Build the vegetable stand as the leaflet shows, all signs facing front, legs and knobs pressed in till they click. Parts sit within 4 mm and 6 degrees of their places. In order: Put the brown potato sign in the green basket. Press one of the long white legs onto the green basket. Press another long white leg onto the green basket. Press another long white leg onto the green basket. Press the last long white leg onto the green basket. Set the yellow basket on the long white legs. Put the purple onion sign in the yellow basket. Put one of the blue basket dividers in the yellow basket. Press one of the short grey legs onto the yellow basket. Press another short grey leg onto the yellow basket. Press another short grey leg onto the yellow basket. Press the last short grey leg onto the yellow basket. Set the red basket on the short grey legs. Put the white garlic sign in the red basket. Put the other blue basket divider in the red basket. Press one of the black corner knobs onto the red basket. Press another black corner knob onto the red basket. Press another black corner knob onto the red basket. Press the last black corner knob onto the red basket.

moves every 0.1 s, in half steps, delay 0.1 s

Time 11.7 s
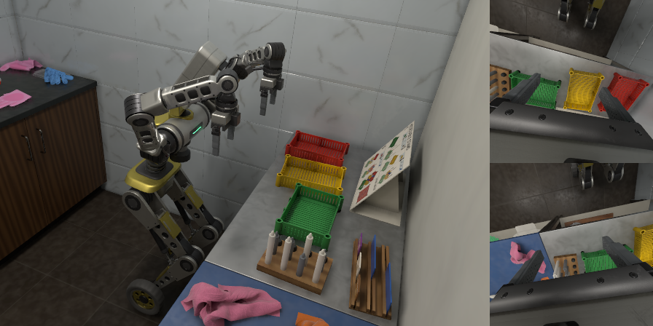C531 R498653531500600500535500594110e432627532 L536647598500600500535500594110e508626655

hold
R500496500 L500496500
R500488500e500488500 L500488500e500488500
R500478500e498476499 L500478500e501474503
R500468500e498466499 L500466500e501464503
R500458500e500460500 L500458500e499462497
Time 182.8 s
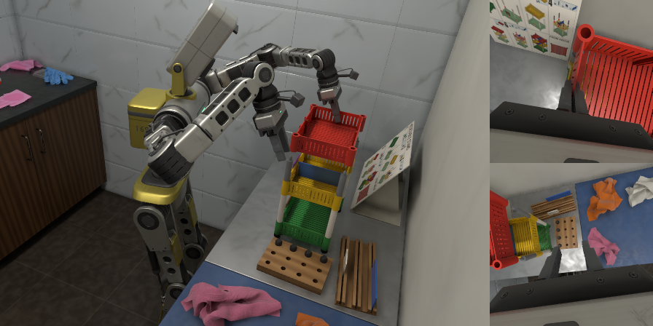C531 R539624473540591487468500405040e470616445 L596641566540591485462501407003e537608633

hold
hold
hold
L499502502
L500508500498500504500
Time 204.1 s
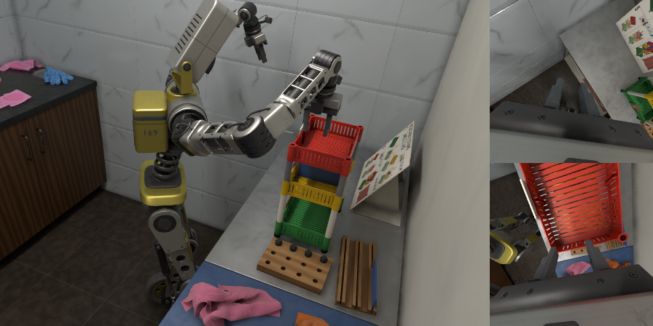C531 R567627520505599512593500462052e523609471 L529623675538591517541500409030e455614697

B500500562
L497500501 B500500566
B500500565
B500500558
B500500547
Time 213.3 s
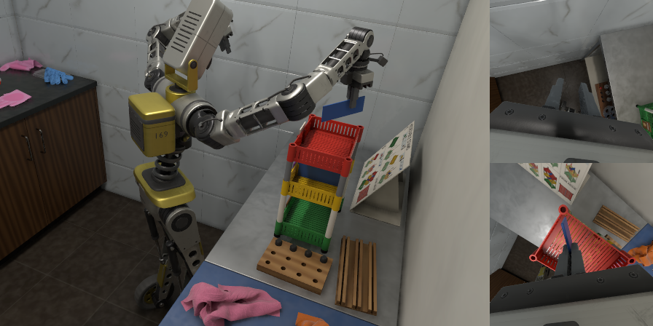C531 R597618552511599505542500409003e546598505 L492623695531591529568500426030e417614693

R448512588499522506500e502484543
R447510590498520508500e501482551
R447510590498520508500e501482555
R448510588498522508500e497484558
R446508588500522509500
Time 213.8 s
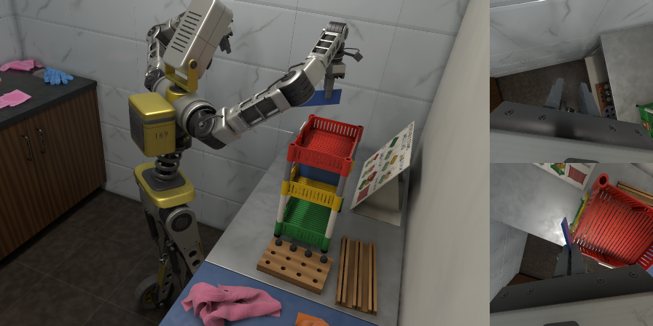C531 R582621576505600501523499403003e546593518 L492623695531591529568500426030e417614693

R447502586501520507500
R455492574500512504500
R467484557
R481488531
R494496508
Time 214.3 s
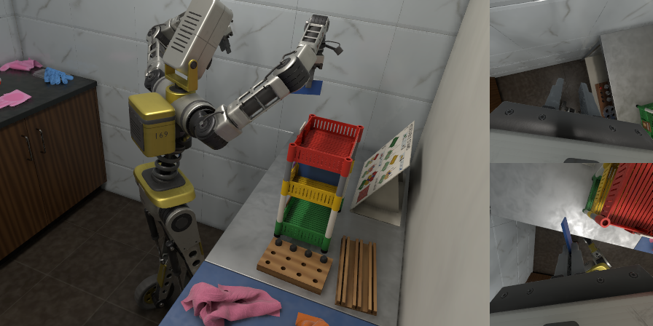C531 R569620599500600500509500400003e544589536 L492623695531591529568500426030e417614693

hold
hold
hold
hold
B500500496
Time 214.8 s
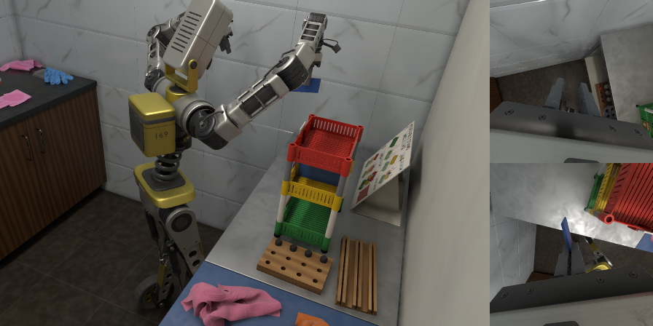C531 R569620599500600500509500400003e544589535 L492623695531591529568500426030e417614693

B500500486
B500500471
L503500497 B500500456
R502500496 B500500445
B500500436
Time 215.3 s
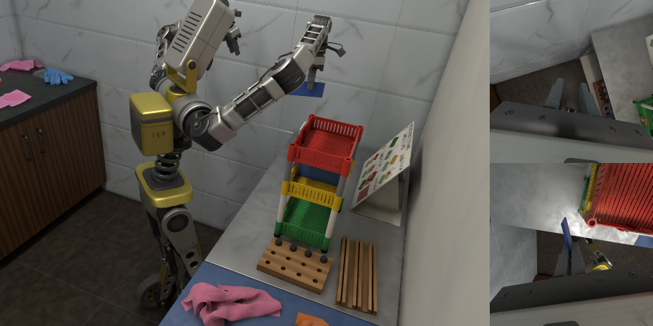C531 R571620583500600500497500400003e539589524 L508623689534591524558500418030e433614696

B500500431
B500500430
B500500432
L500500500 B500500438
B500500447
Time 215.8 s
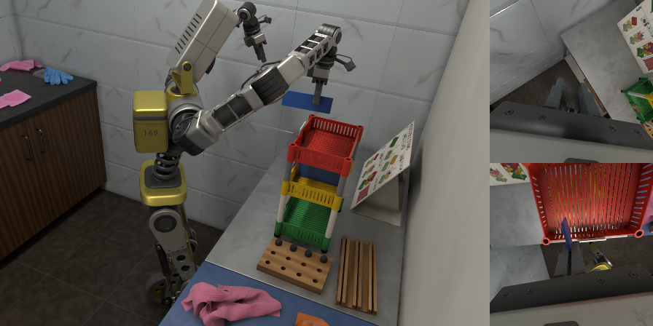C531 R571620551500600500471500404003e523589502 L537623669539591515535500406030e466614696

B500500459
L499500502 B500500472
B500500487
R500500504 L498500504
hold
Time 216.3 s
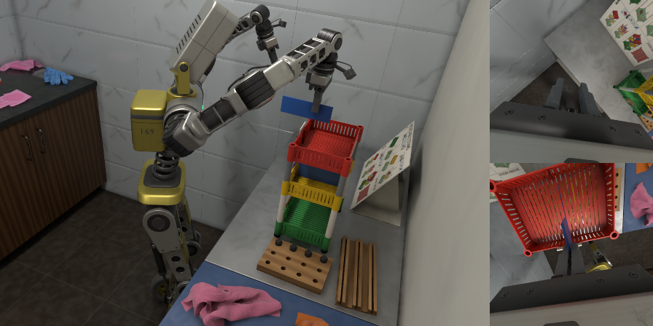C531 R568620540500600500462500407003e517589496 L545623661540591511526500403030e478614694

hold
hold
R497486477
R496476452
R503480431
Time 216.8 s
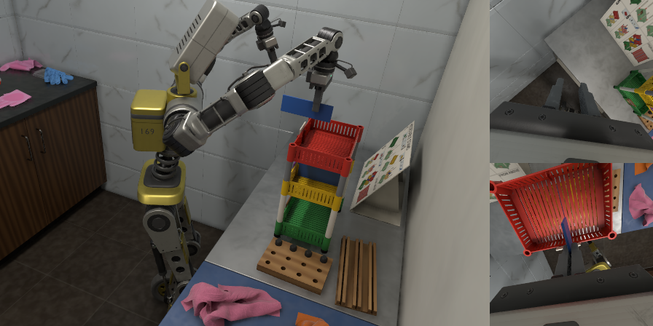C531 R568617535500600500462500407003e516589493 L545623662541591511526500403030e477614694

R519494425
R550510459
R573522503
R575520532
R566512544
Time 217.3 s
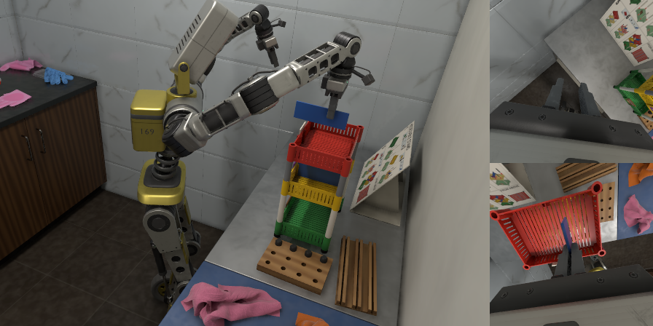C531 R582619529499600500462500407003e522594500 L545623662541591511526500403030e477614694

R551516543
R532538530
R517548515
R505528503
R500508500
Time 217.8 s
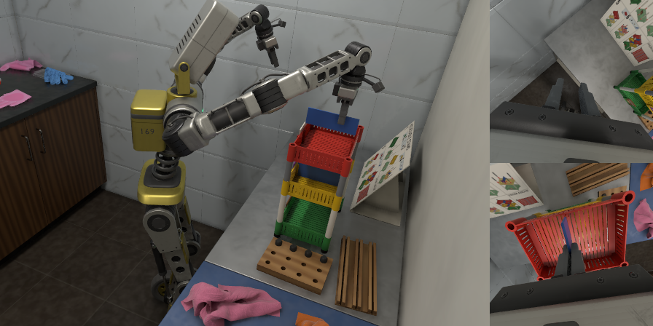C531 R590627535500600500462500407003e528599508 L545623661541591511526500403030e477614694

hold
hold
hold
R500504500
R500508500498498499500
R501510498
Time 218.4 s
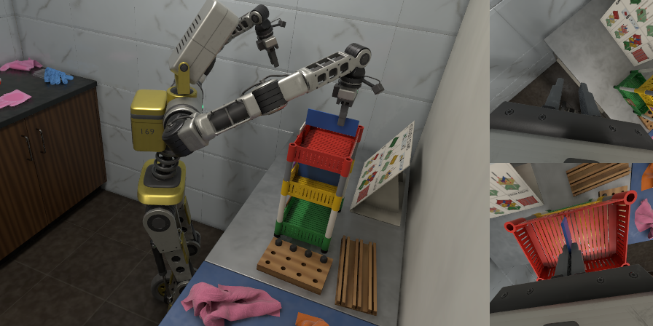C531 R589628535500600500462500407003e528599508 L545623661541591511526500403030e477614694

R501510498500500500500
R500512500
R499512502
R500510500
R500510500
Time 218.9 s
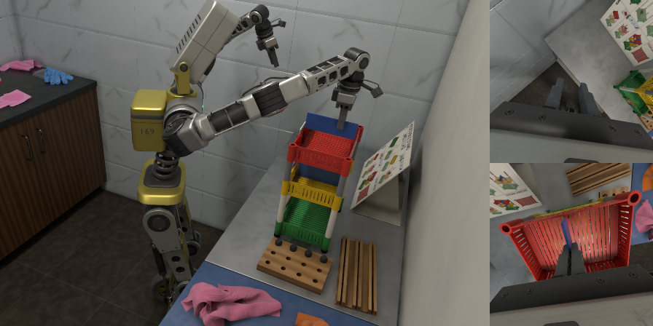C531 R589631535500600499463499407003e528599505 L545623661541591511526500403030e477614694

R500512500
R500512500
R500510500
R500500500
hold
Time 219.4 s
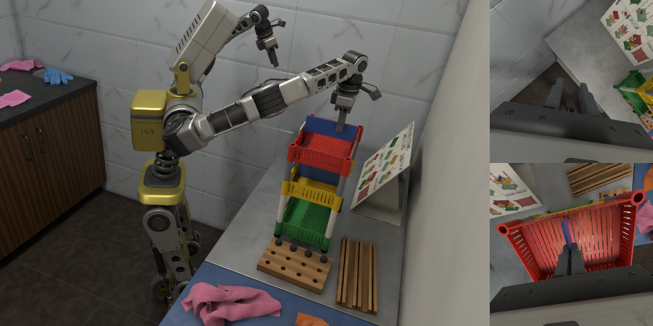C531 R589633535501600499463500407003e528600504 L545623661541591511526500403030e477614694

hold
R500500500
hold
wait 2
R499502497
hold
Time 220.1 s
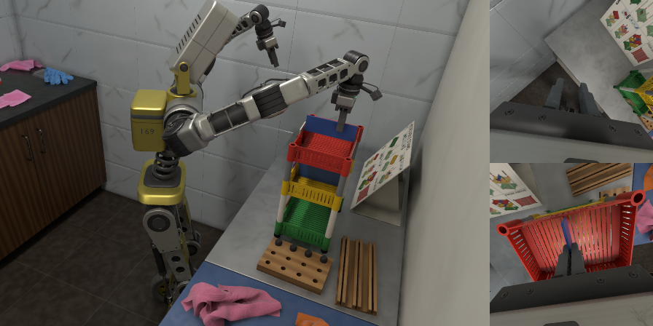C531 R590633535500600499463499407003e528600504 L545623661541591511526500403030e477614694

R499502497
R499502497
hold
hold
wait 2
R501502498
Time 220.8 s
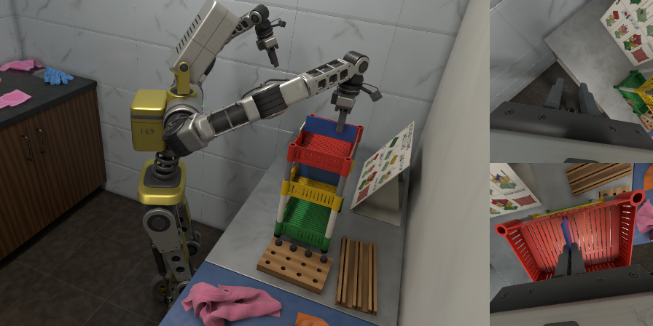C531 R589633535500600500463500407003e528600504 L545623661541591511526500403030e477614694

R501506498
R501512498
R501516498
R500498500498500499500
hold
hold
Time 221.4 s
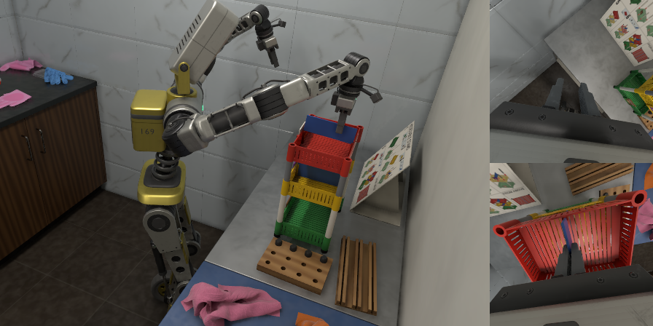C531 R589633534499600500463499407003e528600504 L545623661541591511526500403030e477614694

hold
R501500498
hold
hold
R500500500501500498500
R501502503
